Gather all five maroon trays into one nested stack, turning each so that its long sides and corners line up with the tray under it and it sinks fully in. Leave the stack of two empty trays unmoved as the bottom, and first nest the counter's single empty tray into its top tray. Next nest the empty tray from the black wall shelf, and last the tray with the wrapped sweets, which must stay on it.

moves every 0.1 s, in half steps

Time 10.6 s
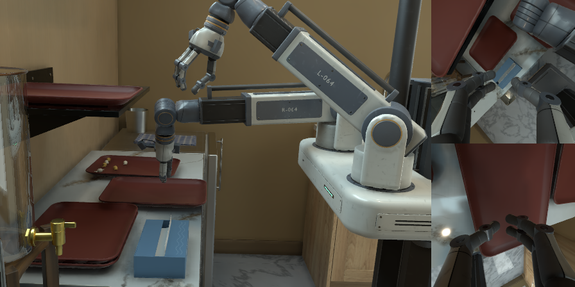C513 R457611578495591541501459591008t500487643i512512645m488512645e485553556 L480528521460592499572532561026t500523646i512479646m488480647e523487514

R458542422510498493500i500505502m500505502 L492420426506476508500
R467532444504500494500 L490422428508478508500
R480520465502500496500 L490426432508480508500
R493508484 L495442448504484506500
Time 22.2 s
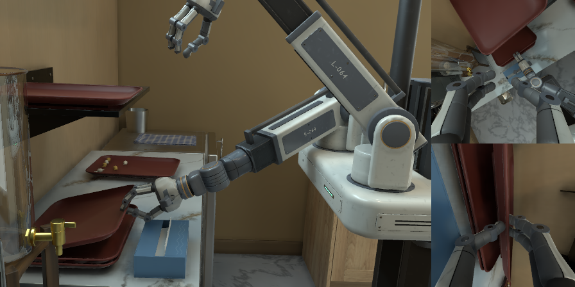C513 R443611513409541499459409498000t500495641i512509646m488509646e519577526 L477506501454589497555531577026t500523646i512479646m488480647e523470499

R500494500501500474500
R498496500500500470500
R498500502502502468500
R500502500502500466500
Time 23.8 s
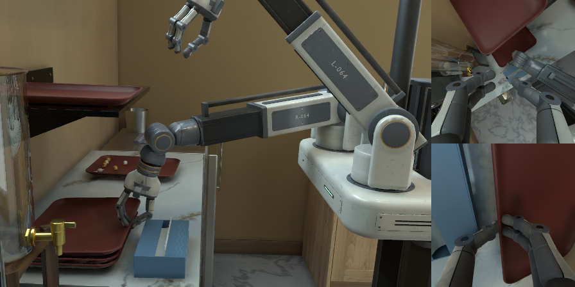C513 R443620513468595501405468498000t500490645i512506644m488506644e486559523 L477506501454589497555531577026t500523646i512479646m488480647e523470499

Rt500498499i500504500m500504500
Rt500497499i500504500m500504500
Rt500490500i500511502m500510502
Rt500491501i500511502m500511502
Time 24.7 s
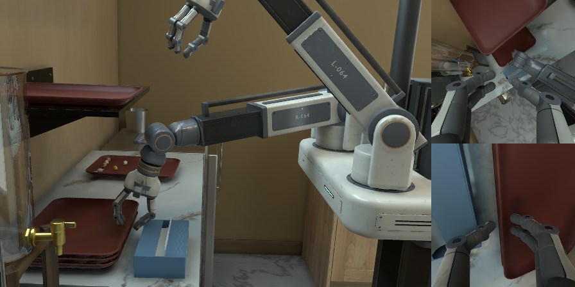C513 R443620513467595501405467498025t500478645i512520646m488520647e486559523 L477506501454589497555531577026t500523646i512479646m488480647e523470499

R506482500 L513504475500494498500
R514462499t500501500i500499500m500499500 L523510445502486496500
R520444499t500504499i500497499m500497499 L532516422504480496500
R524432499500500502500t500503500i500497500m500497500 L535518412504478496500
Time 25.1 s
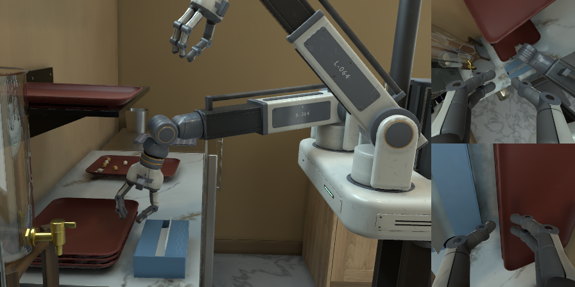C513 R446613513467595501405467498023t500479645i512520646m488520647e488554523 L481509490456590494549529582026t500523646i512479646m488480647e525472492

R526418497500498506500t500504499i500497499m500497499 L537520406502476494500
R528410496500498508500t500509497i500493498m500493498 L539520404502474494500
R530404496500500508500t500502500i500499500m500499500 L541518404502474496500
R530402494500500508500t500505498i500496499m500496499 L543518406500472498500
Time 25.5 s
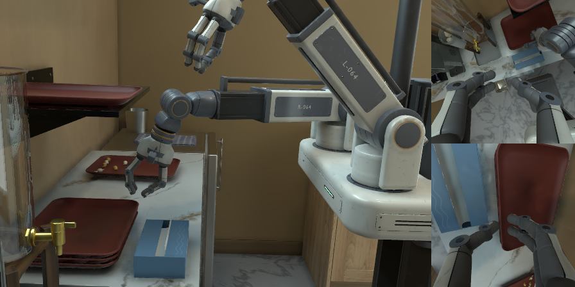C513 R451594512463593500407463497011t500486643i512515645m488514645e497539523 L489514469461591489534525591026t500523646i512479646m488480647e530476478

R532400494500500508500t500496502i500502501m500503501 L545516407500472498500
R532400496500500508500i500502501m500502501 L549516409500472498500
R530402496500500506500 L551514409500472498500
R528402496500500506500 L553512411500470500500
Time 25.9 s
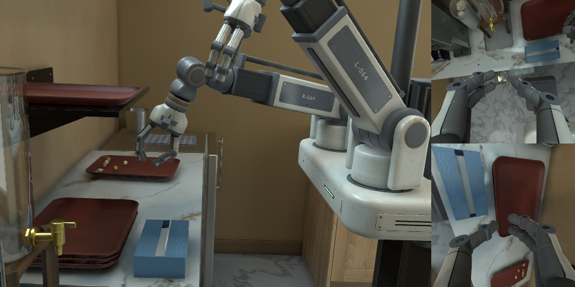C513 R458573511457590500410457497016t500483645i512516646m488516646e505523522 L499518449465592482514524596026t500523646i512479646m488480647e537480465

R524400497500500506500 L555512413498470500500
R520398495t500499500 L559510415498470500500
R514398493 L562508417498470502500
R506398494 L564506418496470502500
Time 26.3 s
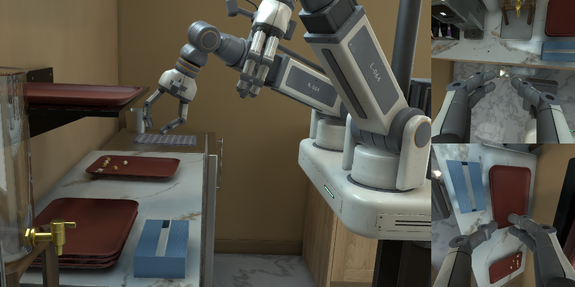C513 R462551510455589500411455497018t500482645i512517646m488517646e509506521 L512520429469592475492524597026t500523646i512479646m488480647e545482454

R494400494 L568504420496470502500
R482404495 L570502422496470502500
R464418498 L568502424494472502500
R452438501498498502500 L562502430494474502500
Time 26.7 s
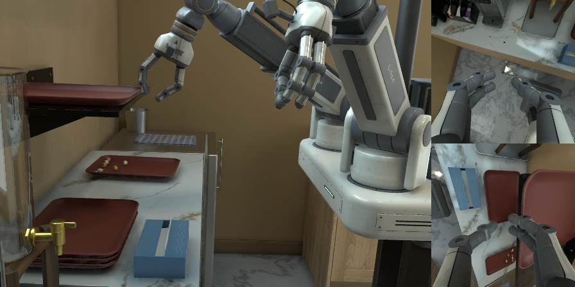C513 R458531508455589501411455497018t500482645i512517646m488517646e504489519 L527521412473590466471526592026t500523646i512479646m488480647e555484445

R454462501 L547500449494480502500
R468482500498500500500 L530498470496486500500
R484494501 L515498487498492500500
hold
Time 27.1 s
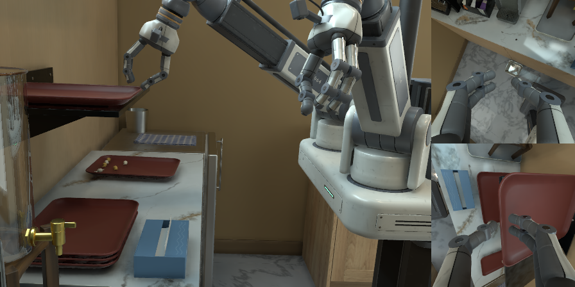C513 R451526508455589499411455497018t500482645i512517646m488517646e497484519 L534522403476589461460527588026t500523646i512479646m488480647e559485441

hold
L500496502
R500498502
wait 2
R500498504 L500498502
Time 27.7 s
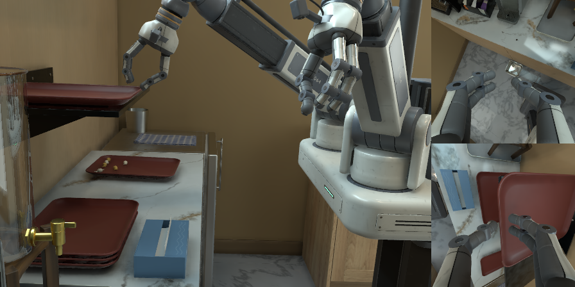C513 R450526508455589499411455497018t500482645i512517646m488517646e497484519 L534522403476589461460528587026t500523646i512479646m488480647e559485441

hold
hold
hold
R504500498
R506502496
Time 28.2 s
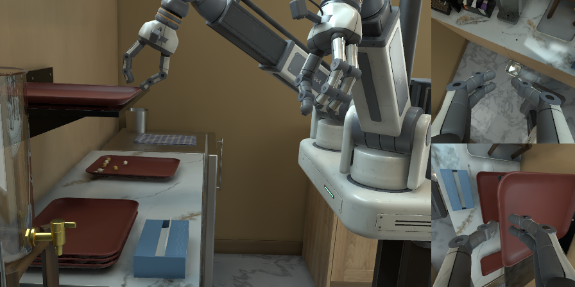C513 R450526508455589499411455497018t500482645i512517646m488517646e497484519 L533522403476589461460528587026t500523646i512479646m488480647e559485441

R506504494
R506504494498500500500
R506504494
R504506498
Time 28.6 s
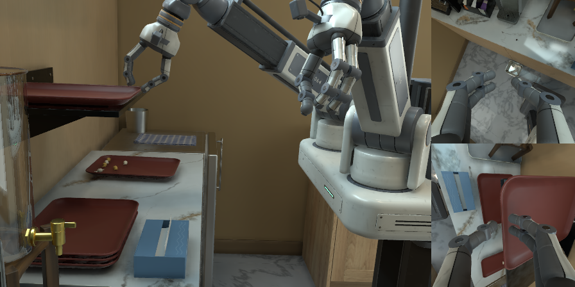C513 R451528506455589498411455498018t500482645i512517646m488517646e498485518 L534522403476589461460528587026t500523646i512479646m488480647e559485441

R500508500500502500500
R498508502
R496506500
R496506502
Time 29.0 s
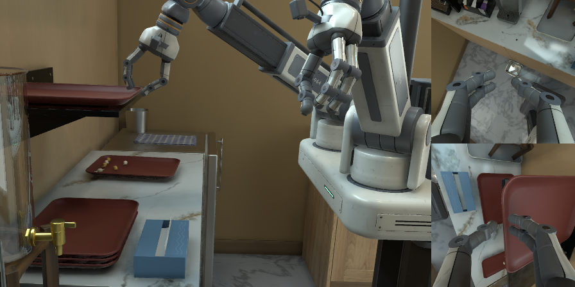C513 R451530506455589499411455499018t500482645i512517646m488517646e497487518 L534522403476589461460528587026t500523646i512479646m488480647e559485441

R496508502
R496508502
R496508500
R496508500
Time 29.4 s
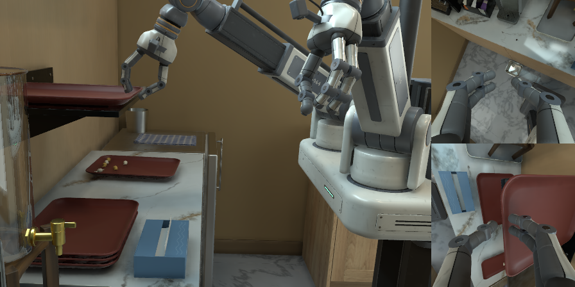C513 R450532506455589499411455499018t500482645i512517646m488517646e497489518 L534522403476589461460528587026t500523646i512479646m488480647e559485441

R496508502
R496508502
R496508502
R496508502
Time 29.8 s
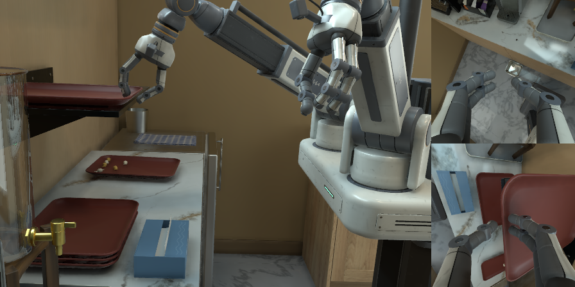C513 R448534506455589499411455499018t500482645i512517646m488517646e495491518 L534522403476589461460528587026t500523646i512479646m488480647e559485441

R498506502
R498506502
R496508502
R496510500
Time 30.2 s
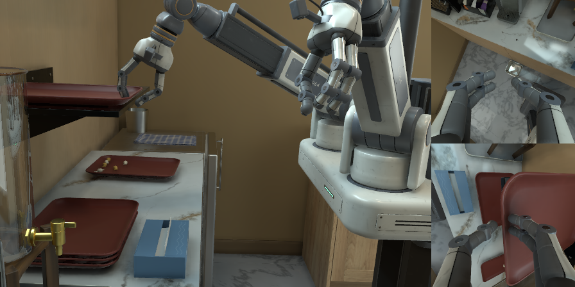C513 R447536506455589499411455499018t500482645i512517646m488517646e495493518 L534522403476589461460528587026t500523646i512479646m488480647e559485441

R496508500t500501500i500499500m500499500
R502498502t500503499i500498500m500498500
Rt500509497i500493498m500493498
Rt500514494i500489496m500489496
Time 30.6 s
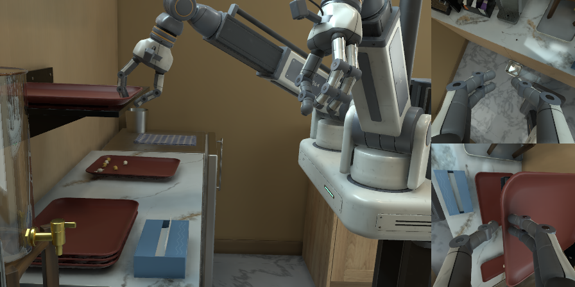C513 R447536506455589499411455499014t500485644i512516646m488516646e495493518 L533522403476589461460528587026t500523646i512479646m488480647e559485441

Rt500514494i500488496m500488496
Rm500490497
Rt500506498i500492498
Rt500496503i500501501m500501501
Rt500506498i500493498m500493498
Rt500516491i500486493m500486493
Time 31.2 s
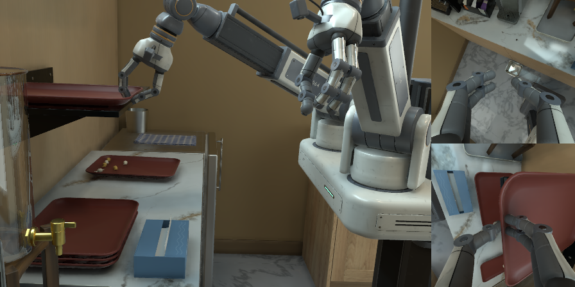C513 R447536506454589499411454499000t500493642i512510645m488510645e495493518 L534522403476589461460528587026t500523646i512479646m488480647e559485441

Rt500519489i500483492m500483492
Rt500519489i500482492m500482492
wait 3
R502498502501500510500t500519489
R504496502499500520500
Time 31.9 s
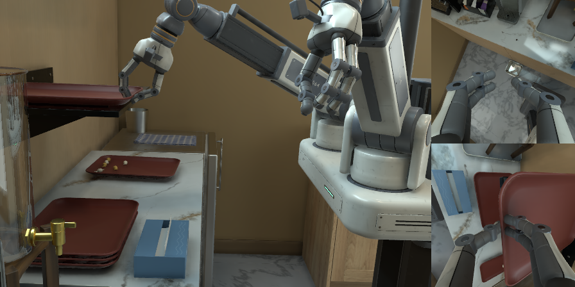C513 R447536506451587499413451499000t500494642i512508644m488508644e496493518 L534522403476589461460528587026t500523646i512479646m488480647e559485441

R504492502500500528500
R504486500500500534500
R506484500500500538500
R506484502498500540500
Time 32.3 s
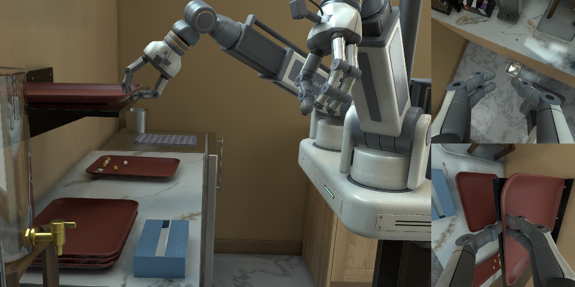C513 R447534506432573499427432499000t500495642i512508645m488508645e508500519 L533522403476589461460528587026t500523646i512479646m488480647e559485441

R506482502498498540500
R506482502500498538500
R504484502500500538500i500482491m500482491
R504484502498500540500
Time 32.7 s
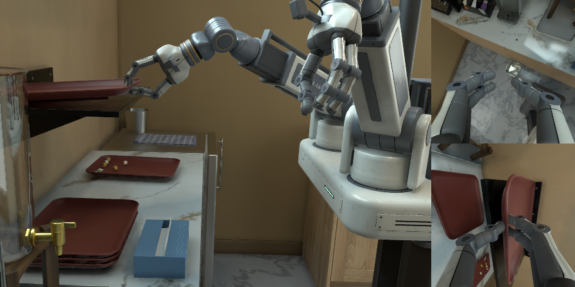C513 R447530506414550498450414499000t500496641i512509645m488509645e519509521 L534522403476589461460528587026t500523646i512479646m488480647e559485441

R504482502498500540500
R506480502500500538500t500516491i500480489m500480489
R510474497500498536500
R516464493498494532500t500515492i500479488
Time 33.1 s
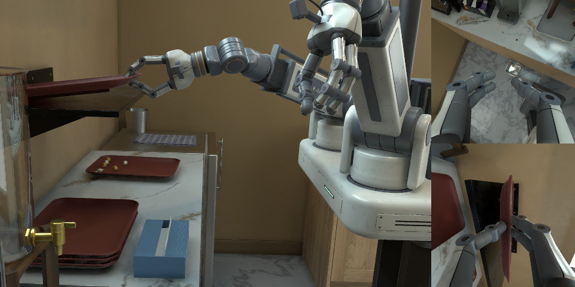C513 R448526506403525497475403499000t500497640i512511647m488510646e526518522 L533522403476589461460528587026t500523646i512479646m488480647e559485441

R527444484499486522500t500513493i500477487m500479488
R537422478501478514500
R541412474500470508500t500512495m500478488
R541412474500464504500
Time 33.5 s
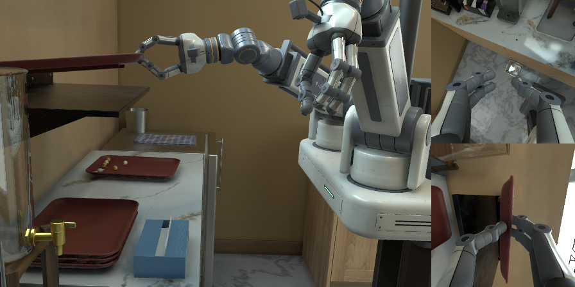C513 R455511501403516482485401497000t500497640i512512647m488510646e533512526 L534522403476589461460528587026t500523646i512479646m488480647e559485441

R539420478500460502500
R535432482500460504500
R535442488498460504500
R536450494498460504500t500512495i500475486m500477487
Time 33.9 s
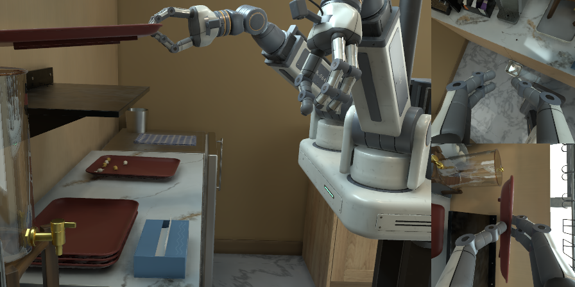C513 R463496496412516455486401493000t500497640i512512647m488510647e535500535 L533522403476589461460528587026t500523646i512479646m488480647e559485441

R538458498500458504500
R540466502500456504500
R545476510498454502500
R547486517498452502500t500511496
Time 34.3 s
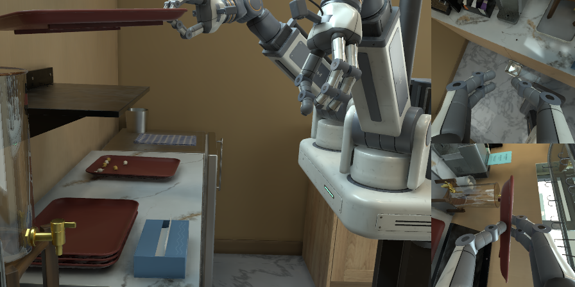C513 R473489495431516429489401488000t500497640i512511647m488510646e533495546 L534522403476589461460528587026t500523646i512479646m488480647e559485441

R547502525498450502500
R546520532496448502500
R542542538496448502500
R540560544498448502500
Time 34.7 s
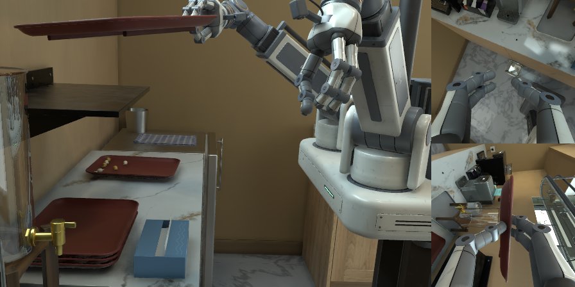C513 R483494501461516409494401486000t500497640i512511647m488510646e527499560 L534522403476589461460528587026t500523646i512479646m488480647e559485441

R535578550498450502500
R531588552496456502500t500510497i500475485m500477486
R525594553496462500500
R521596553498466500500
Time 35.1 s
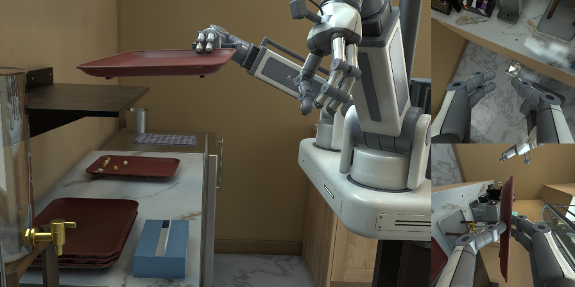C513 R490512511492515401500401485000t500497640i512511647m488510646e518513571 L533522403476589461460528587026t500523646i512479646m488480647e559485441

R515596555498470500500
R509598556498474500500
R501598556498480500500
R491596557500484500500t500509497i500474484
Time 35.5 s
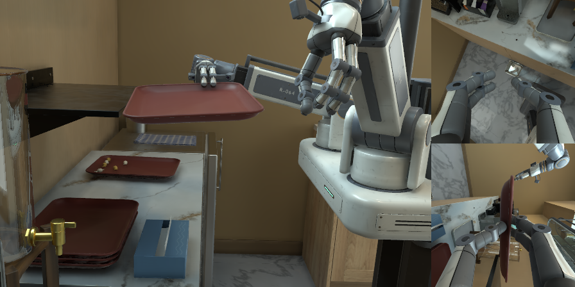C513 R492533523511515402502401485000t500497640i512511647m488510647e510529580 L533522403476589461460528587026t500523646i512479646m488480647e559485441

R477590555
R463584554498498500500
R451576553498506500500
R439568551498510500500t500508498m500476485
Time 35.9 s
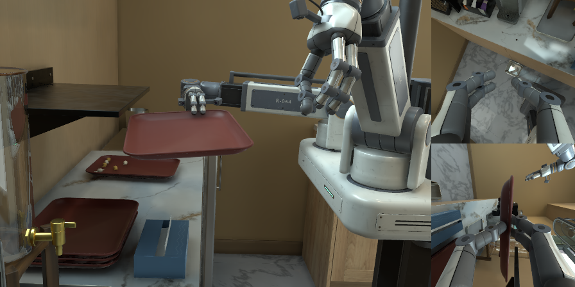C513 R484552534513516402502401484000t500497640i512511647m488510646e501543589 L533522403476589461460528587026t500523646i512479646m488480647e559485441

R429560550498516500500
R423554548498522500500
R424548546498526500500
R428542544496526502500
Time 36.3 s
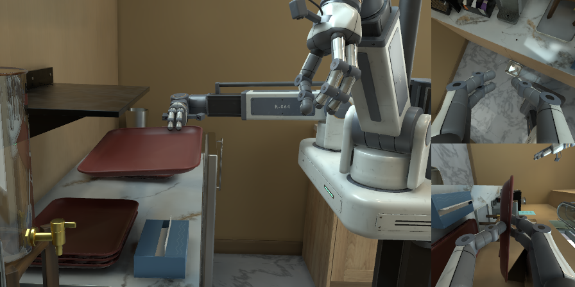C513 R467565545499516401500401484000t500497640i512511647m488510646e492554599 L533522403476589461460528587026t500523646i512479646m488480647e559485441

R446528533496520502500
R465516522498514500500t500507499i500473483
R485506511
hold
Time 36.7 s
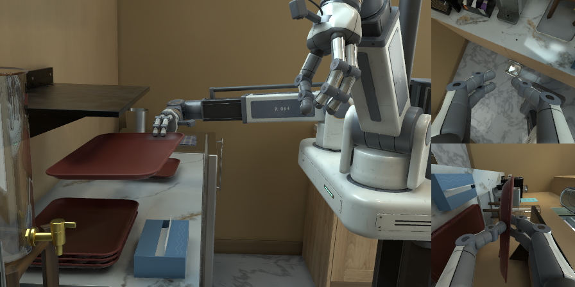C513 R458570550488516402498401484000t500497640i512511647m488509646e489558603 L533522404476589461460528587026t500523646i512479646m488480647e559485441

hold
R504494500496500502500
R502496500494500502500
R502506500e502514500 L502506500e502508502
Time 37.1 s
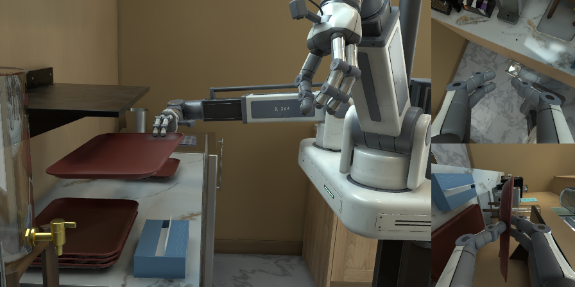C513 R458570550488515402498401485000t500497641i512511647m488509646e490558603 L533522403476589461460528587026t500523646i512479646m488480647e559485441

R502520500e502526500 L502522500e500524500
R502534500e502538500 L502538500e500540500
R502544500i500473482m500476484e500546500 L502544502e500546502
R502538500e502544500 L502538502e500542500
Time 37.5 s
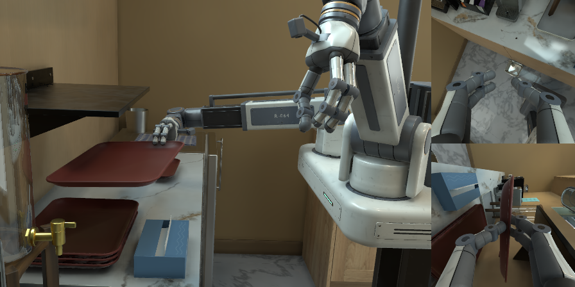C513 R458578550488515402498401485000t500497641i512511647m488509646e490566603 L534529404477589461460528587026t500523646i512479646m488480647e559493441

R502534500e502538500 L502534500e500538500
R502536500e500542500 L502538500e500540500
R502532500e500538500 L502534500e500538498
R500530502e500536500 L502532500e498536500
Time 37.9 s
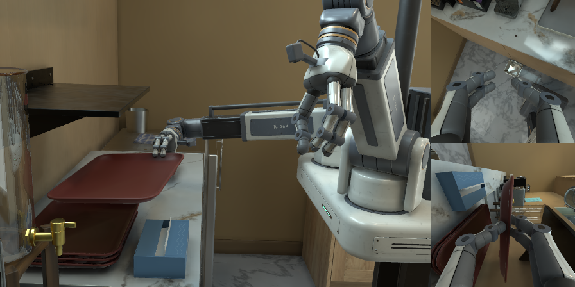C513 R458586550488515402498401485000t500496641i512510646m488509646e490574603 L533538403476589461460528587026t500523646i512479646m488480647e559501441

R502532502e500538500 L502534500e498538500
R502532500e502538500 L502532502e500536500
R502522500e500530500 L502522502e500526500
Re502514500 Le500512500
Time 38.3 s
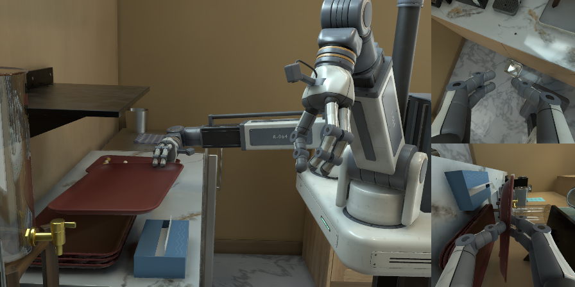C513 R458593550488515402498401485000t500496641i512511646m488509646e490581603 L533545404476589461460528587026t500523646i512479646m488480647e559508441

hold
hold
hold
hold
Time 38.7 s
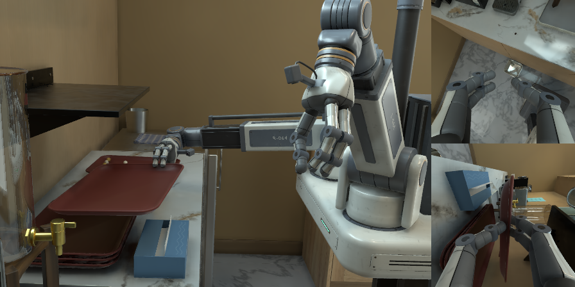C513 R458593550488515402498401485000t500496641i512510646m488509646e490581603 L533545404476589461460528587026t500523646i512479646m488480647e559508441

R480500507494500504500
R457502514494500506500 L502498500
R435504520496500506500
R427506522496500508500
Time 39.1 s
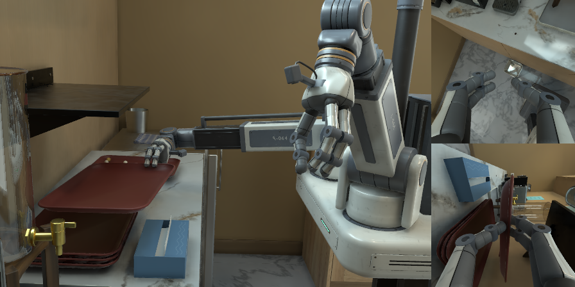C513 R450594553488514402501401486000t500496641i512510646m488509646e481583606 L533545404476589461460528587026t500523646i512479646m488480647e559508441

R427506524497500510500
R433504522496502508500
R451502515496502506500
R472500510
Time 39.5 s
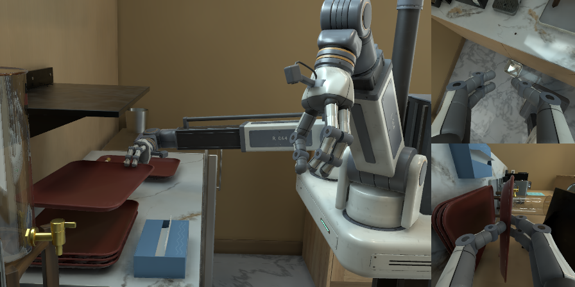C513 R435596557487513402505401486000t500496641i512511646m488509646e467585610 L533545404476589461460528587026t500523646i512479646m488480647e559508441

R490498505
hold
hold
R502496500
hold
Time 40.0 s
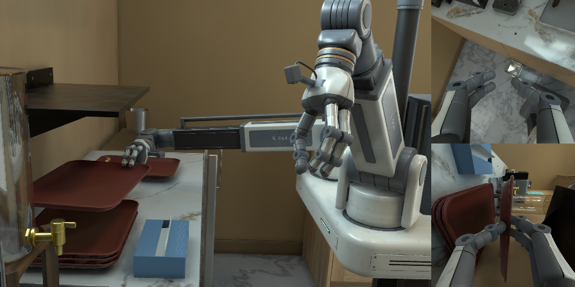C513 R434596558487513402506401486000t500496641i512510646m488509646e466585610 L533545404476589461460528587026t500523646i512479646m488480647e559508441

R502496500
R504496498
hold
hold
hold
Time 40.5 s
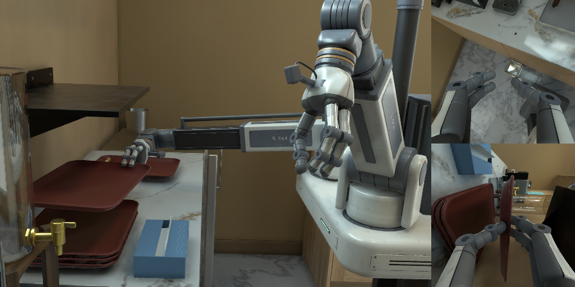C513 R434596557487513402506401486000t500496641i512510646m488509646e466585610 L533545404476589461460528587026t500523646i512479646m488480647e559508441

R504514508502500502500
R507532512508500502500
R505542512510500501500
R505540510510500501500
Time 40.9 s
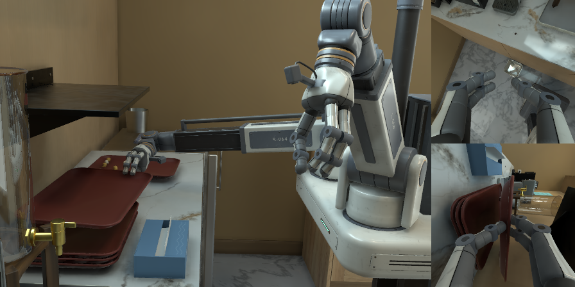C513 R435604559487521403506403478000t500496641i512510646m488509646e467587611 L533545404476589461460528587026t500523646i512479646m488480647e559508441

R502534504508500502500
R502526498506500500500
R498518496508498500500
R492510496514496499500
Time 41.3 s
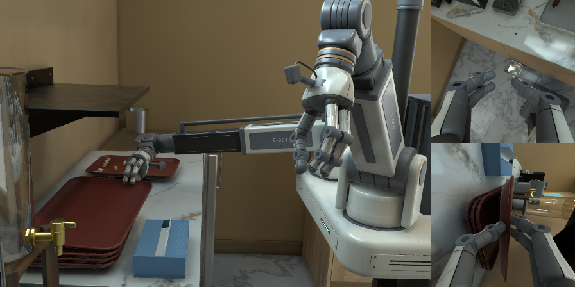C513 R434610559488529405505405470000t500496641i512510646m488509646e466589610 L533545404476589461460528587026t500523646i512479646m488480647e559508441

R482500495522494501500t500509498i500473482m500475483
R475496491530494500500
R469498492534494500500
R468504492534492500500
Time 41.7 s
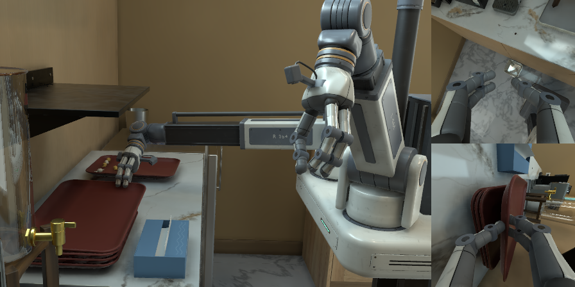C513 R428611558493551414506414449000t500495642i512509645m488508645e459579605 L534545404476589461460528587026t500523646i512479646m488480647e559508441

R470514496530492500500
R476522495526494501500
R486522497518498501500t500512496
R496516498514500499500t500509496i500481488m500483489
